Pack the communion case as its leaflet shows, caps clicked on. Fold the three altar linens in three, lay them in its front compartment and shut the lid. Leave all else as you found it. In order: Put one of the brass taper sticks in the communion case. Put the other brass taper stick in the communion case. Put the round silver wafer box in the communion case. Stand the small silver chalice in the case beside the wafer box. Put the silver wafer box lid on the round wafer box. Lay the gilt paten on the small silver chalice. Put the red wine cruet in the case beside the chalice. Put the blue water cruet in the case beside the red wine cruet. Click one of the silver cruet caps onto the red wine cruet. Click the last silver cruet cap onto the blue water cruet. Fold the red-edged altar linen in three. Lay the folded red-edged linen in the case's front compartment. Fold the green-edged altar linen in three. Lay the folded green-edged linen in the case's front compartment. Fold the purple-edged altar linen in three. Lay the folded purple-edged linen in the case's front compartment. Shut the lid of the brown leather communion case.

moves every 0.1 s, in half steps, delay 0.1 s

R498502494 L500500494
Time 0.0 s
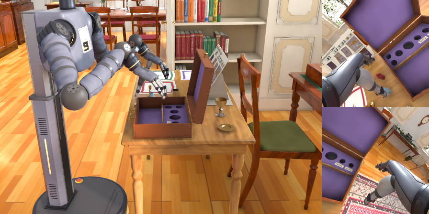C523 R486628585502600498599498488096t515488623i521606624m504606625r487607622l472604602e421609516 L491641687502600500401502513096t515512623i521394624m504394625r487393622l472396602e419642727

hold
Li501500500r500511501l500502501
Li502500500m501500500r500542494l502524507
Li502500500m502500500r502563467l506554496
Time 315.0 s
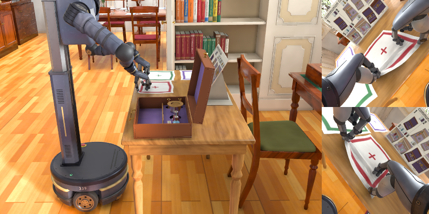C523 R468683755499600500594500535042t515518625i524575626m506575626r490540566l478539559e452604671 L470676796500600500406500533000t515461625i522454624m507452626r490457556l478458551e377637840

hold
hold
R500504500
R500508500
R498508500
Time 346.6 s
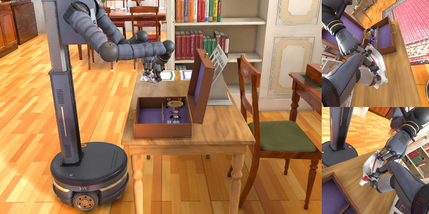C523 R493646694500600501456499590000t515537624i524551625m507552625r490543556l478542551e437595642 L477646718499600500456499590000t515466625i524450626m507451626r490457556l478459551e437626808

R493498456498488500500 L483498450500490498500e516486470
R496498466498492502500 L487498460500492498500e522482484
R498498478500494502500 L492498474498494500500e518484490
R498498486500496500500 L496498484498496500500e512488496
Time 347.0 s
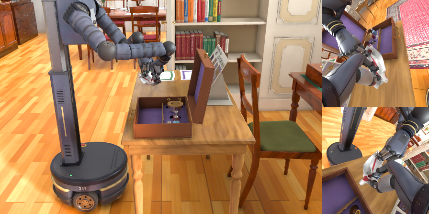C523 R492646686499600501450499586000t515537624i524551625m507552625r490543556l478542551e435594640 L474646709500600500450500586000t515466625i524450626m507451626r490457556l478459551e440623803

hold
hold
hold
B502500496
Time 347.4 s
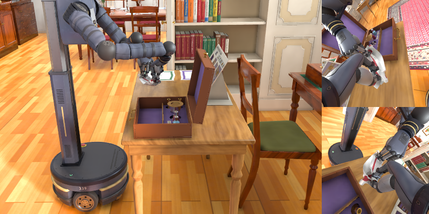C523 R492646686500600501449499586000t515537624i524551625m507552625r490543556l478542551e435593640 L474646708500600500449500586000t515466625i524450626m507451626r490457556l478459551e441622803

B508500486
B517500472
R504504496 L502502496 B526499458
R504504496 B533498446
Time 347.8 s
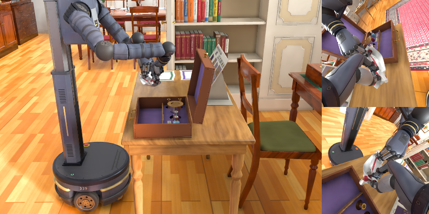C523 R493645676500600500456500590000t515537624i524551625m507552625r490543556l478542551e433593635 L477645700500600500456501590000t515466625i524450626m507451626r490457556l478459551e451622797

B538498437
R500500498 B541497432
R498500498 B543497429
B544497430
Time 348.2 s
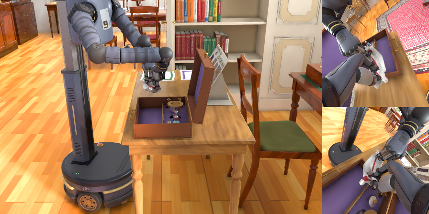C523 R492646651500600500476500597000t515537624i524551625m507552625r490543556l478542551e424593623 L481646678500600500475500597000t515466625i524450626m507451626r490457556l478459551e476622777

B542497434
B537498439
B531498450
B524499461
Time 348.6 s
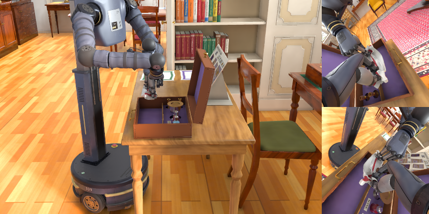C523 R487646628500600501494499600000t515537624i524551625m507552625r490543556l478542551e415593614 L481646656500600500494500600000t515466625i524450626m507451626r490457556l478459551e495622756

R498496504 B515499475
B506499489
R502498506 L500498506
hold
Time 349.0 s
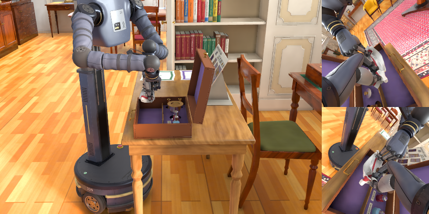C523 R485646623500600501499499600000t515537624i524551625m507552625r490543556l478542551e413593612 L480646652500600500499500600000t515466625i524450626m507451626r490457556l478459551e499622750

R500498502
hold
hold
hold
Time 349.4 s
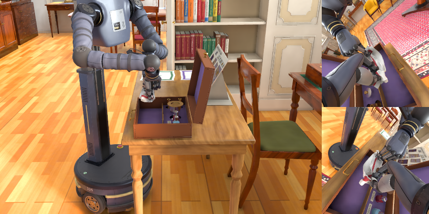C523 R485646623500600501499499600000t515537624i524551625m507552625r490543556l478542551e413593612 L480646652500600500498500600000t515466625i524450626m507451626r490457556l478459551e498622750

hold
B500500500
R500508500e500508500 L500508500e500508500
R500524500e500524500 L500524500e500524500
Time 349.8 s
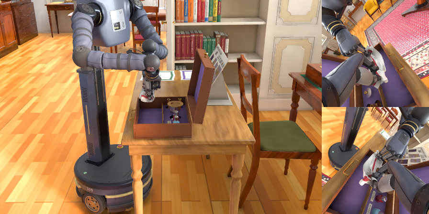C523 R485646624500600500499500600000t515537624i524551625m507552625r490543556l478542551e413594612 L480646652500600500499500600000t515466625i524450626m507451626r490457556l478459551e498623750

R500540500e500538500 L500540500e500538500
R500550500e500546502 L500550500e498544502
R500548500e500544502 L500548500e498544502
R500544502e500542500 L500544502e498542502
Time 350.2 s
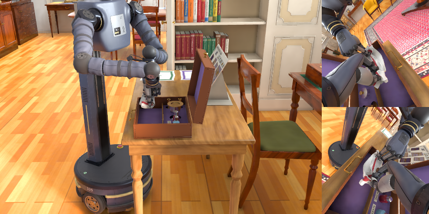C523 R485657623500600501499499600000t515537624i524551625m507552625r490543556l478542551e413603612 L480657652500600500499500600000t515466625i524450626m507451626r490457556l478459551e498632751

R500540500e500540500 L500540502e500540500
R500532500e500538498 L500532500e502538498
R500516500e500526498 L500516500e504526496
hold
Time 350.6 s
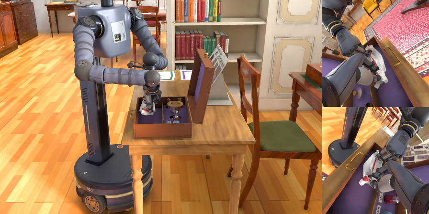C523 R485663623500600501499499600000t515537624i524551625m507552625r490543556l478542551e413611612 L480663652500600500498500600000t515466625i524450626m507451626r490457556l478459551e498640751

hold
hold
hold
R500504500 L500504500
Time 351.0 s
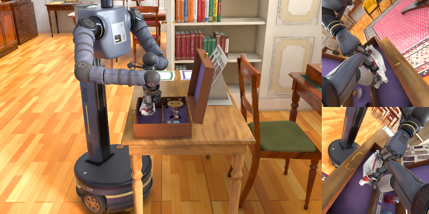C523 R485663624500600501499499600000t515537624i524551625m507552625r490543556l478542551e413611612 L480663652500600500498500600000t515466625i524450626m507451626r490457556l478459551e499639750

R502506500 L502506500e512494502
R502512500 L502512500e518490502
R502516500 L502516500e516490504
R502522500 L504522500e516490506
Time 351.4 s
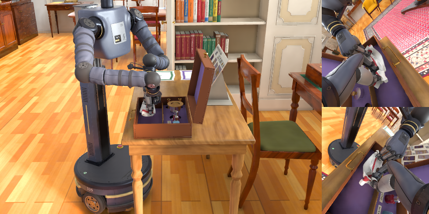C523 R485666623500600501499499600000t515537624i524551625m507552625r490543556l478542551e413612613 L481666652500600500499500600000t515466625i524450626m507451626r490457556l478459551e501638751

R504528498 L504526498e520488504
R502532498 L502532498e510496506
R502534500 L502534500e498504506
R502532502 L502534500
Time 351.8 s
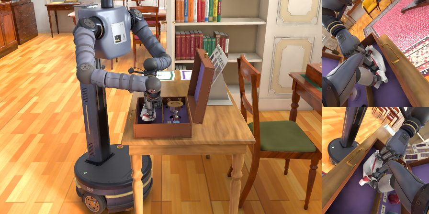C523 R486672623500600501499499600000t515537624i524551625m507552625r490543556l478542551e415614614 L481672651500600500498500600000t515466625i524450626m507451626r490457556l478459551e503637752

R500530500 L500530500
R498524500 L500524502
R500518500 L500518502
R500512500 L500512500
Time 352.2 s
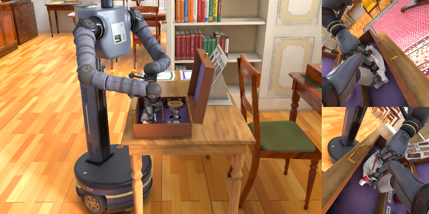C523 R486678623500600501499499600000t515537624i524551625m507552625r490543556l478542551e416616615 L481678652500600500499500600000t515466625i524450626m507451626r490457556l478459551e502638753

R500508502 L500508500
hold
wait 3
R502502500 L502502500
R504504500 L504506500
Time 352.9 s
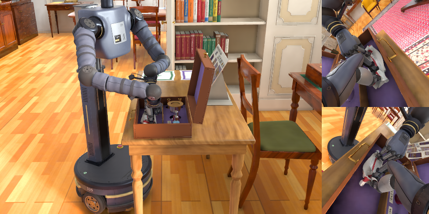C523 R486679623500600501499499600000t515537624i524551625m507552625r490543556l478542551e416617616 L481679652500600500499500600000t515466625i524450626m507451626r490457556l478459551e502639753

R504506500 L504510500
R504506500 L504508500
hold
R502500500 L502502500
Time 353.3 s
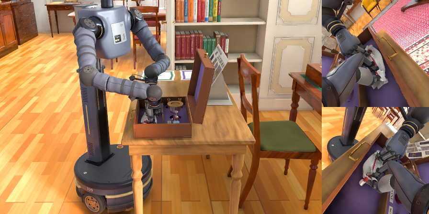C523 R487680623500600501499499600000t515537624i524551625m507552625r490543556l478542551e417617616 L482680651500600500498500600001t515466625i524450626m507451626r490457556l478459551e502639753

hold
R500502500
R500504500 L500502502
hold
L500502500
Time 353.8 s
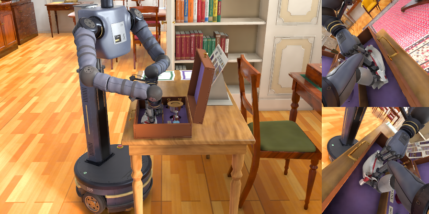C523 R487681623500600501499499600000t515537624i524551625m507552625r490543556l478542551e417617616 L482681652500600500498500600001t515466625i524450626m507451626r490457556l478459551e502639754

hold
L500502500
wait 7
Rt501511497i499496499m499496498 Lt501487496i498506498m498505497
R500500498t500501499i500506501m499506500r500499502l501499502 L500502504t501497498i500496500m499494499r500502502l500501501
R500500496t500487500i501518501m500519500r500498506l500499504 L500502506t500510499i501482501m500479500r500502504l501502505
R500500494t500480500i501522500m500519500r500498509l501498507 L500500506t500518500i502475500m500475501r500502506l501502508
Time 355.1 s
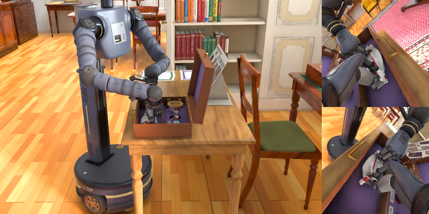C523 R487681623500600501499499600002t515537624i524554626m506555625r490542557l478541552e417617616 L482681652500600500498500600003t515465624i524447626m506447625r490458557l478459552e502639754

R502500494t500482500i499517499m500518500l501498506 L500498504t500518500i500479499m500480500
R502500494i499511499r500499505 L500500504t500510500i498485498
R500500496r500500502l500500502 L500500506i498495499r500500502
R500500496r500500501 L500500506i499499500r500500502l500500501
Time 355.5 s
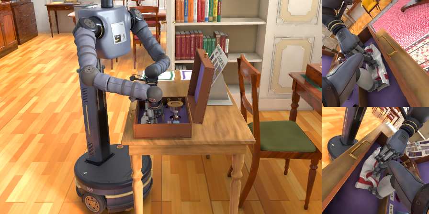C523 R487681621500600501499499600043t515518624i524575625m506576625r490540566l479539559e418617616 L482681653500600500498500600046t515483624i524422625m506424625r490459563l479461559e502640755

R500500494 L500500506i500502501r500500502
R500500494 L500498506t500499500r500500502
R500500494 L500500506
R500502496 L500502506
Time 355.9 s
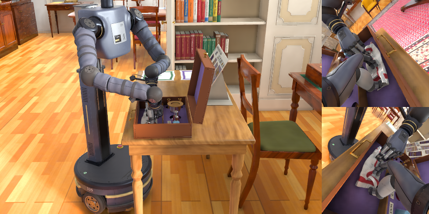C523 R487681620500600501499499600045t515517624i524577625m506577625r490541566l478539560e418617616 L482681655500600500498500600046t515484624i523423626m507423625r490460565l479461560e502640756

R500506496 L498504506
R500506494 L498504506
R500506494 L500506506
R500508494 L500506506
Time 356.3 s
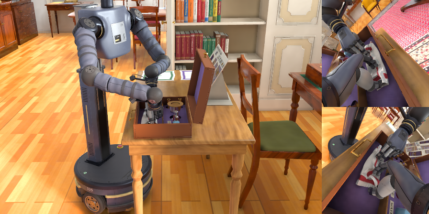C523 R487681619500600501499499600045t515517624i524578625m506577625r490541566l478539560e419617617 L482681656500600499498501600045t515483624i523423626m506423625r490459566l479461560e502640758

R498506492 L500508506
R498506492i499498500m500499500 L502508506
R500506492i499497500 L502506506i501502499
R500506494
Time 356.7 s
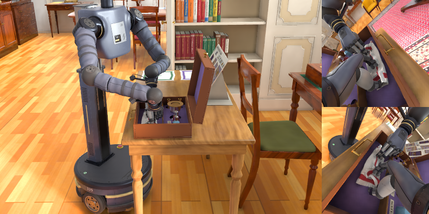C523 R487681618500600501499499600046t515517624i524579625m506577625r490541566l478539560e420617617 L482681656500600499499501600046t515483624i524421626m507423625r490459566l479461560e503641759

Ri500495500 Li500503499
L500506502t500501500i500502500
Ri500495500
Ri500495500 Lm499502500
hold
R498506496496500500500t500506500i500492500m500494500 Li499501500
R498502494488500500500t500511500i500487500m500488500 Lt501501500
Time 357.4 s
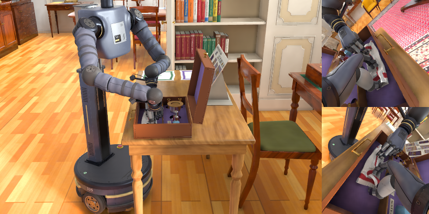C523 R487681618500600501499499600045t515517624i524578626m506576625r490541566l478539560e420617617 L482681657500600499499501600045t515483624i524424625m506423625r490459566l479461560e502641759

R498500492482500500500t500511500i500493500m500488500
R498502492480500500500t500510500i499501499m500490500 Li500500501
R500502490482500500500t500505500m500495500 Lm501502500
R500504486m500497500
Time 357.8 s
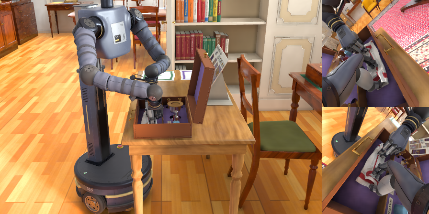C523 R487680617500599490498510599024t515530624i524576626m506563625r490541566l478539560e417615615 L482681657500600499499501600046t515484624i523423626m506423625r490459566l479461560e503641759

R500506486t500502500i500499500
R500506486t500501500 Lm500499500
R500506484t500505499i499494500m500497499r500500498l501500498 Lt499500500
R500504484t501508497i499491499m500495498r500500497 Li500502499
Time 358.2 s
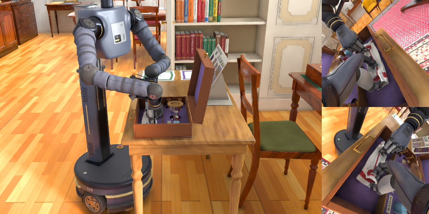C523 R487680615500599488498512599023t515532624i524580626m506561625r490541566l478539560e418615615 L482681657500600499499501600046t516484624i524422626m507424625r490459566l479461560e503641759

R500504484l501501497 Li500504499
R500506484r500500497
R500502486t500502500i500496500m500497499r500500497l501500498 Lt500499500
R498502486r500500497l500500498
